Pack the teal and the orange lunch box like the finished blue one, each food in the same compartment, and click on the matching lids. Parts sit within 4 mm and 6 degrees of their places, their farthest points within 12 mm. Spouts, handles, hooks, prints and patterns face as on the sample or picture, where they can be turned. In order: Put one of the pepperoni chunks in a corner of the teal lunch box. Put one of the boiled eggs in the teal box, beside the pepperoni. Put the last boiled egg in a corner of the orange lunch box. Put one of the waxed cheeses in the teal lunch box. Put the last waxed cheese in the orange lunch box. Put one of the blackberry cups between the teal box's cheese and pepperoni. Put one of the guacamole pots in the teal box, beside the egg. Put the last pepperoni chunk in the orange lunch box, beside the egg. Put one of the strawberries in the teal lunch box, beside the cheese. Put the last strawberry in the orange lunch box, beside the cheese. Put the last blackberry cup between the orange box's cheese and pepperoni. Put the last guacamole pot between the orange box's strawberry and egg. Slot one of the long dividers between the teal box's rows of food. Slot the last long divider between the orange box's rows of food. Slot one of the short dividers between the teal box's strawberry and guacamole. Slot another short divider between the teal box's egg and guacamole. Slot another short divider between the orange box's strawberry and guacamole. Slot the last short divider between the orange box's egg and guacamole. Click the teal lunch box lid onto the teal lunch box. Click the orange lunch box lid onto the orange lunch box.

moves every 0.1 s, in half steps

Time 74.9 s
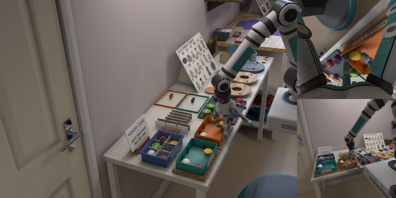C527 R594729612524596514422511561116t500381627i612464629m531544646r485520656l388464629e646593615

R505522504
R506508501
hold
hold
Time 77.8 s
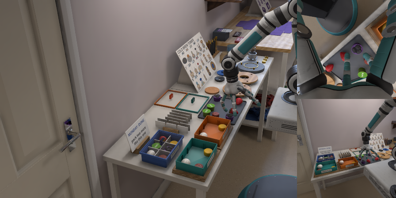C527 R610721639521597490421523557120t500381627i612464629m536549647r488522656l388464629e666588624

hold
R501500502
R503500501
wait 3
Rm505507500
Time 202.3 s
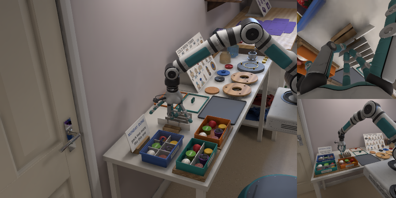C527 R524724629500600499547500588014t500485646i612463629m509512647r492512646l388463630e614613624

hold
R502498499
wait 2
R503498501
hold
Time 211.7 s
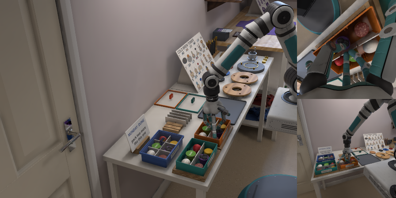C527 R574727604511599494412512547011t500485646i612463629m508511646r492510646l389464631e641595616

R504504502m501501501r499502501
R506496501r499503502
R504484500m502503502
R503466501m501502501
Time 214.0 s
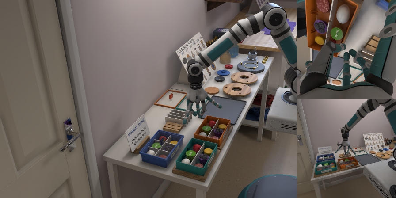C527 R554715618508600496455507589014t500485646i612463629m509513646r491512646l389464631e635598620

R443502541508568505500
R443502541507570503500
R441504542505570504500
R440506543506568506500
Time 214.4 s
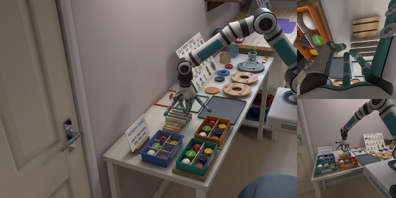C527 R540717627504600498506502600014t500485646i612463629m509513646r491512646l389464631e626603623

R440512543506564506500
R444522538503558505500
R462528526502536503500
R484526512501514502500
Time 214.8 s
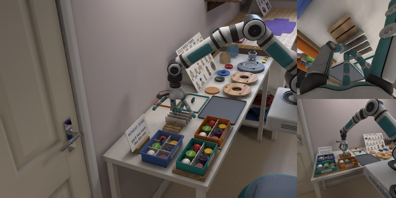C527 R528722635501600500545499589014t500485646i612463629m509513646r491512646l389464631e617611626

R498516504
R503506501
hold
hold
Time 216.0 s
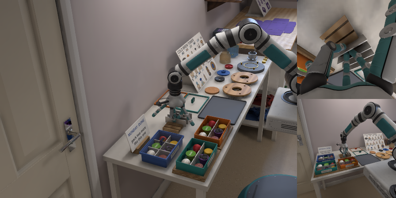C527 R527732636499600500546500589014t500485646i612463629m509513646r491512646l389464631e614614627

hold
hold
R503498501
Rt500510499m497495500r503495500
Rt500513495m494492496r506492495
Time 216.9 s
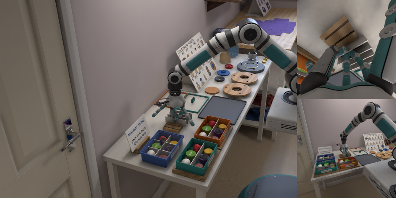C527 R527732636499600500546500589001t500495645i612463629m506509645r494509645l389464631e613615627

Rm494490493r507490492
Rr507489492
hold
Rt500514491
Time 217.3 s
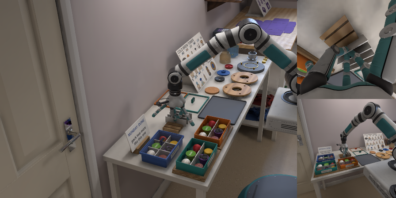C527 R527732636499600500546500589001t500496644i612463629m506509645r494509645l389464631e613615627

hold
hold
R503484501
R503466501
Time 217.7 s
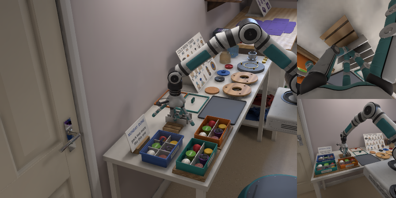C527 R527731635499600500546500589001t500496645i612463629m505509645r495509645l389464630e614614627

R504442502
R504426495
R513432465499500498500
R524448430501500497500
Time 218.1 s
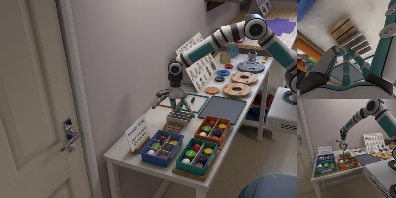C527 R528718632500600500546500589000t500498643i612463629m507508645r494507645l389464630e620609625

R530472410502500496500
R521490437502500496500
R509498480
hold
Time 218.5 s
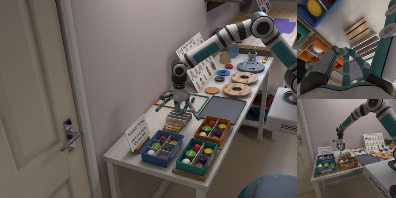C527 R532714619502600502546498589000t500498643i612463629m506508645r494507645l388464630e623606619

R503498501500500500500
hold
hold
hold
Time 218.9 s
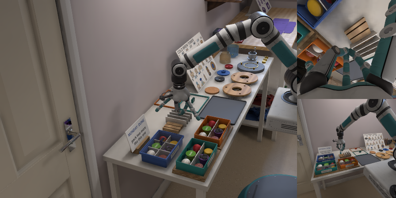C527 R532714619502600502546497589000t500498643i612463629m506508645r494507645l388464630e623606619

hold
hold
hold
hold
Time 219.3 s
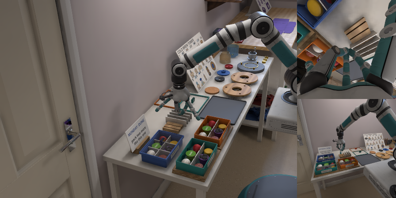C527 R532714619502600502546498589000t500498643i612463629m506508645r494507645l388464630e623606619

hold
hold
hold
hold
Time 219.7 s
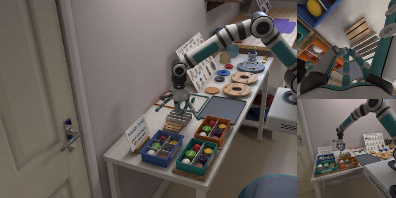C527 R532714619502600502546498589000t500498643i612463629m506508645r494507645l388464630e623606619

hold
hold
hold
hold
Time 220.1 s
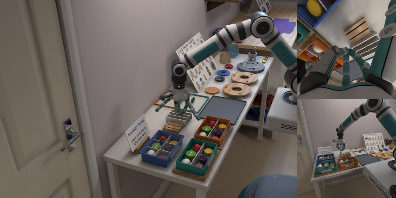C527 R532714619502600502546498589000t500498643i612463629m506508645r494507645l388464630e623606619

hold
R498506515t500488503m502504502r498504502
R493518533t500486503m503505502r497505502
R486532556497500502500m502505502
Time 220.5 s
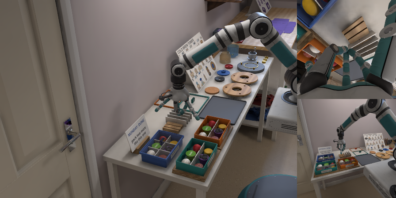C527 R531716623502600502546497589007t500490645i612463629m508510646r492509646l388464630e621607621

R481540571496502505500
R487534561t500499500m500501500
R493522538
R497508518
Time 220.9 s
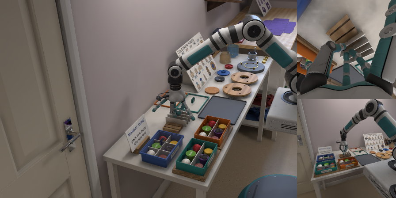C527 R528724635500600500547500588014t500485646i612463629m509512646r491512647l388464630e617611626

R500502507
hold
hold
hold
R503508501498498501500
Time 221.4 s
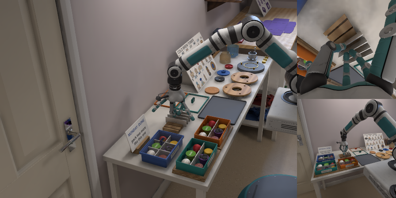C527 R528725636500600500547500588014t500485646i612463629m509512646r491512647l388464630e616612627

R502520499
R502526499
R502526499
R503524501
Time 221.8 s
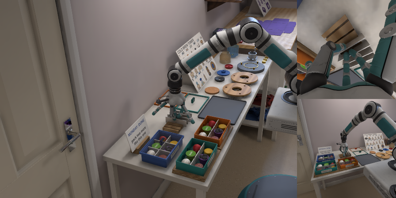C527 R527730635500600499546501589014t500485646i612463629m509512646r491512647l388464630e614614627

R503516501
R503506501
hold
hold
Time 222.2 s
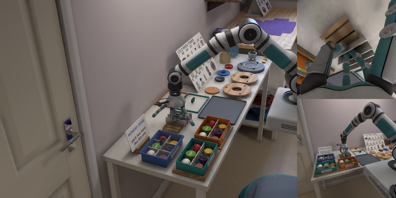C527 R527733635500600499546501589014t500485646i612463629m509512646r491512647l388464630e613615627

Rt500513496m494492496r504495500
Rm494492495r506491495
Rt500514495m494492495r507491494
R503498501t500514493m494491495r508490493
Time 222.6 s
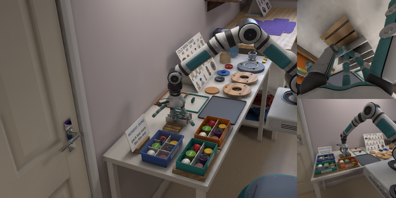C527 R527733635500600499546501589002t500494645i612463629m506508645r494509645l388464630e613615627

Rt500515492m494491494r507490493
Rt500517490
Rt500516490
hold
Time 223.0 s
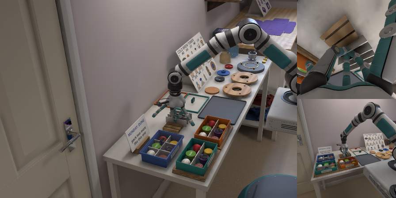C527 R527733635500600499546501589001t500496645i612463629m506509645r494509646l388464630e613615627

Rm494489493r507489492
hold
hold
R503484501
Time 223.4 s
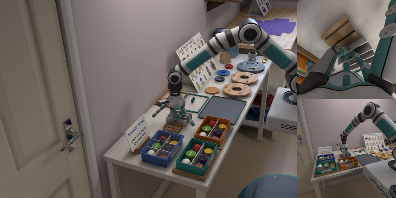C527 R528732635500600499546501589001t500496645i612463629m506510645r494510646l388464630e613615627

R503468501
R503444501
R504426495
R513430465502500499500
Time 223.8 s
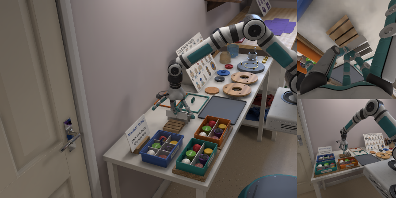C527 R528720634499600500546501589002t500496645i612463629m506510646r494510646l388464630e618610626

R524446430502500496500
R531470404501500494500
R535490395503500493500
R536498392504500495500
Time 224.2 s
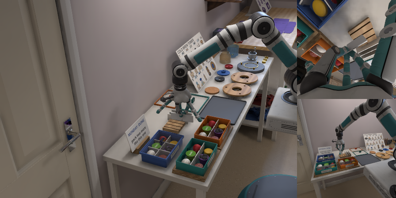C527 R535715613503600502546496589002t500496645i612463629m506510646r494510646l388464630e623606618

R536498389502500496500
R536498389501500494500
R537498391501500494500
R536498389501500494500
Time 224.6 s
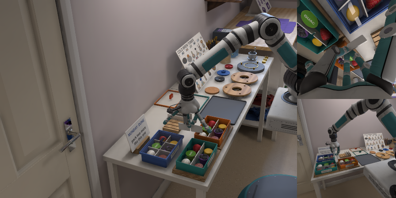C527 R542715588507600505546493589002t500496645i612463629m506510646r494510646l388464630e626604608

R537498391501500494500
R534500398502500496500
R532500409502500496500
R523504436
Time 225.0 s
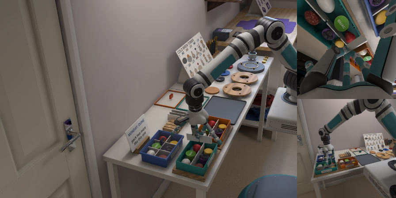C527 R549715566510599507545489588002t500496645i612463629m506510646r494510646l388464630e627606599

R512506464
R506506487
R503502498
R503500501
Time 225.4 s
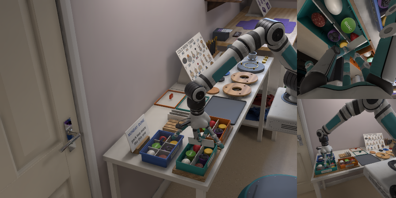C527 R550716563510599506546490588002t500496645i612463629m506510646r494510646l388464630e626607597

hold
hold
R499504498496502505500
R497512495492504510500
R498512497
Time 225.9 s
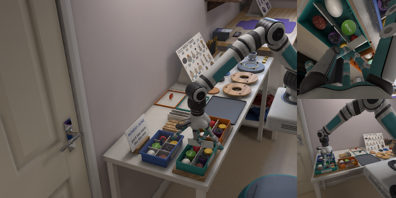C527 R550718562507600503547494588002t500496645i612463629m506510646r494510646l388464630e627606597

R500510500
R499506503
R499502503499500503500
R501500502502500506500
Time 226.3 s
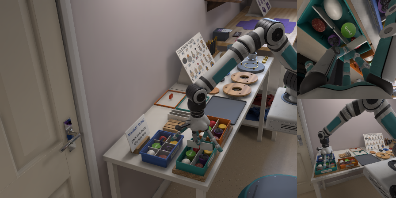C527 R549720562505600503547495588002t500496645i612463629m506510646r494510646l388464630e626607597

R506502498504500510500
R506504498504500507500
R504508500502500503500
R503508501501500502500
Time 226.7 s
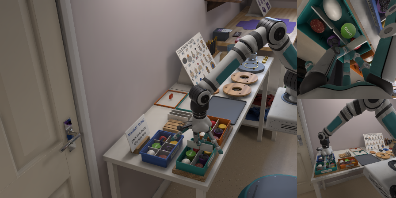C527 R549721562501600505548495588001t500496645i612463629m506510646r494510646l388464630e628606596

hold
R503500501
hold
hold
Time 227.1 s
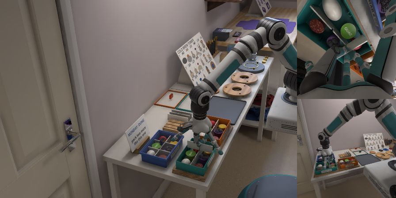C527 R549722562501600505548495588001t500496645i612463629m506510646r494510646l388464630e628606596

R503502501
R503506501499500503500
R504508502
R504510502
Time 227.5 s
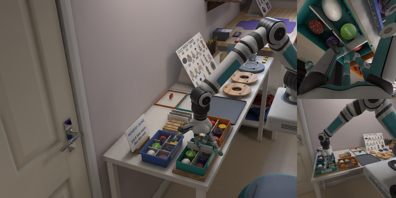C527 R549723562499600505548496588001t500496645i612463629m506510646r494510646l388464630e628606596

R501512502
R501512502
R503510501
R503510501
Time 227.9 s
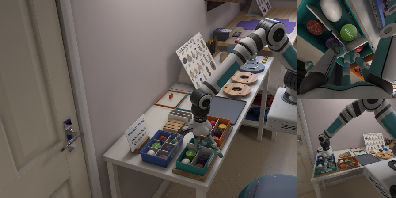C527 R549726562499600505548496588001t500496645i612463629m505510646r494510646l388464630e627607596

hold
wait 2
Rt500511493m496492495r505492495
R503496501t500503499m499498499r501498499l499500500
R502488503495500503500t500499500m501500500r499500500
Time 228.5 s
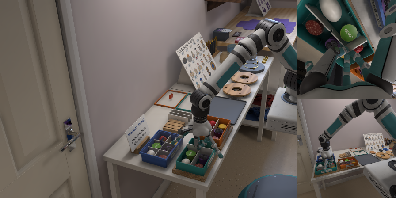C527 R549726562500600505548496588003t500496645i612463629m506510646r494510646l388464630e627607596

R502478503490500504500m501500500r499500500
R502468503486500504500t500500499m501500499r498500499l501500501
R503466501484498505500t500500499m501501499r499501499l500499500
R501478494484498505500t500492501m503504500r498503500
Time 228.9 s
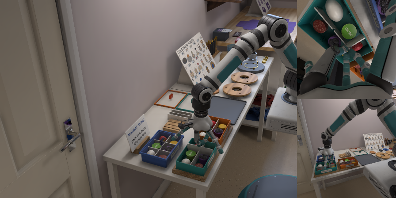C527 R549721562496600496547506588005t500495645i612463629m507511645r492511646l388463630e631603600

R497492488486500504500t500491501m503503501l499500499
R498502489t500493501m502501501r499501501
R501510497m500499501
R503516501m499499500r501499500
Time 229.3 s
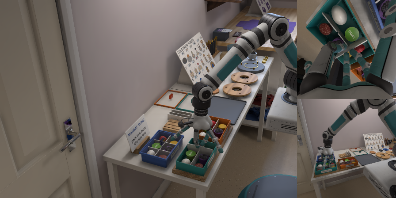C527 R549721560495599490547512587015t500486646i612463629m510513646r491513647l388463629e631603600

R503518501t500499500m499499500
R503518501
R503520501
R501520502
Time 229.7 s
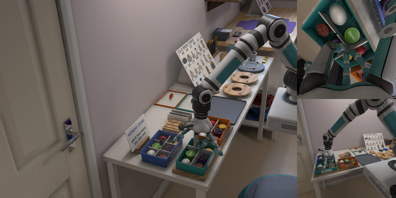C527 R549725560495599490547512587013t500485646i612463629m509511646r492511646l387463629e629604599

R501520502m500501501
R503512501r499501501
R503504501
R503496501m501502502r499502502
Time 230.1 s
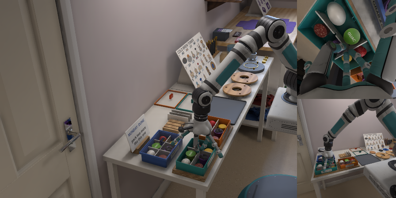C527 R549727560494599490547512587011t500485646i612463629m508511646r492511646l387463629e628605599

R503486501m501503502r499503502
R503468501
R503450501m500501500r500501500
R503448501m500499499r500499499
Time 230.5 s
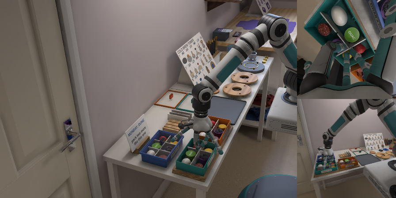C527 R549721560495599490547512587015t500485646i612463629m509513647r491513647l387463629e631603600

R503456501
R503470501
R501482502
R501492502
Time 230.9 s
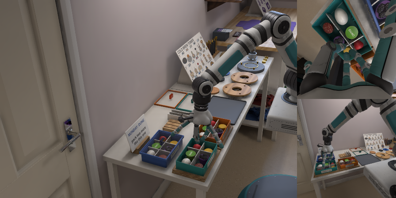C527 R549714560494599490547512588013t500485646i612463629m509512646r491512646l387463629e633601601

hold
R503498501
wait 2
R499498517
R493500538
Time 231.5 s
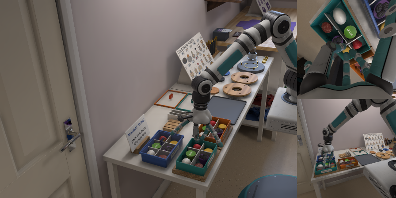C527 R548714562495599490547512588013t500485646i612463629m509512646r491512646l387463629e634601602

R487500570502500499500
R481502597
R477502612504500500500
R475502618506500498500
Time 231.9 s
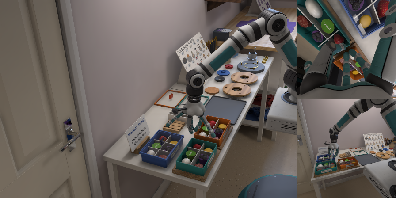C527 R543715584496600492547509588013t500485646i612463629m509512646r491512646l387463629e632600608

R475502620505500497500
R475502620505500497500
R476502619506500498500
R476502619508500497500
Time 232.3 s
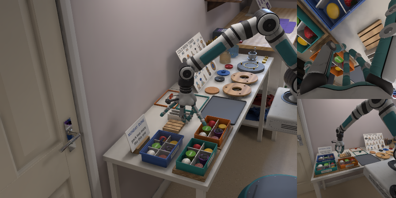C527 R537716611498600495547505588013t500485646i612463629m509512646r491512646l387463629e628602617

R476502619508500497500
R475506618506500498500
R478514611504500500500
R481524597504500500500
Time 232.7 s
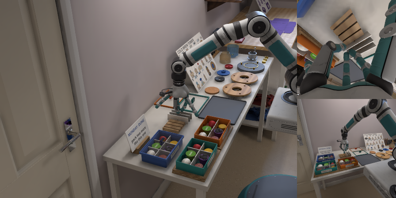C527 R532719636500600499547501588013t500485646i612463629m509512646r491512646l387463629e622607626

R489530561
R497528525
R500516504
R503506501
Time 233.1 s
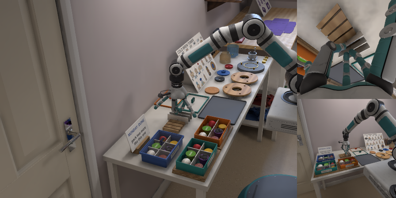C527 R530724642500600500547500588013t500485646i612463629m509512646r491512646l387463629e618610629

hold
hold
R502498499
hold
hold
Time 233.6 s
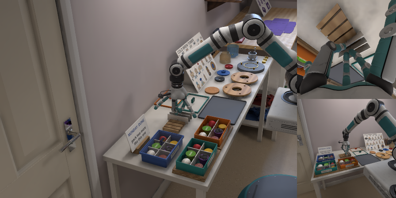C527 R530724642500600500547500588013t500485646i612463629m509512646r491512646l387463629e618610629

hold
R504508502500498500500
R504520502
R504528502
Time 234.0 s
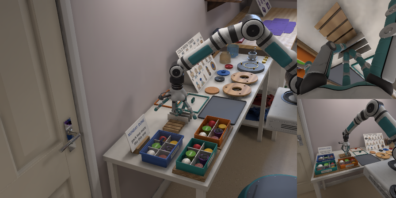C527 R531728642500600500546500589013t500485646i612463629m509512646r491512646l387463629e617611629

R504528502
R502522503
R503516501
hold
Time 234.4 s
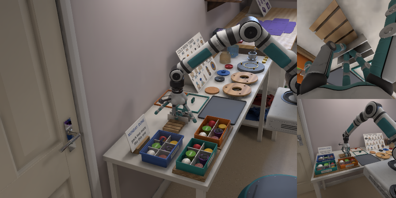C527 R531733642500600500546500589013t500485646i612463629m509512646r491512646l387463629e615613630

hold
hold
Rt500510498m497495499r504495499
Rt500513495m494492495r506492495
Rt500514495m494491495r506491495
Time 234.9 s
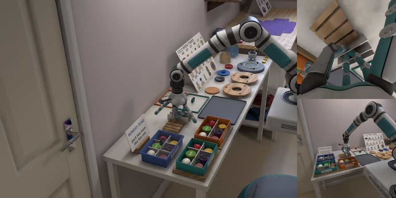C527 R531733642500600500546500589004t500492645i612463629m507509646r493509646l387463629e615613630

Rt500514493m493491494r507491494
Rt500515492m492491493r508491493
Rt500516490
Rt500516489m493490492r507490492
